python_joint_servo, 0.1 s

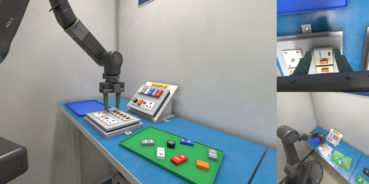R joints 18 39 90 0 50 -82, 496 -208 54, -1 0 -100, 90 -44 0, 51. Torso joints 453. Camera -59 -587 248, 90 40 -17, 41 -91 4
arm.servo_j([0.308, 0.686, 1.579, -0.004, 0.880, -1.425])
arm.gripper.move(0.051)
torso.move(0.453)

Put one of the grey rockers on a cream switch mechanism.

arm.servo_j([0.317, 0.672, 1.573, -0.004, 0.900, -1.434])
